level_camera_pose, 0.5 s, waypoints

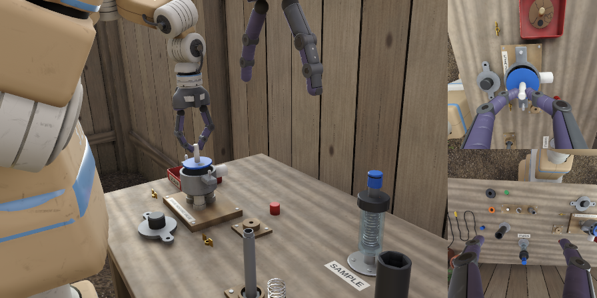R 64 80 514, 0 100 0, -49 0 87, 126, tips 0 -74 146, 0 74 147. L -88 299 909, 0 100 0, 87 0 49, 7, tips 0 12 145, 0 -12 146. Base. Camera 1296, -2 33 95, 100 6 0
R516520378500600500451500587126t500500500i500500500 L478575477500600500587500549007t500500500i500500500 B500500500

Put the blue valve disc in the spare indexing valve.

L478583477499600498587501549000t500480490i500530483
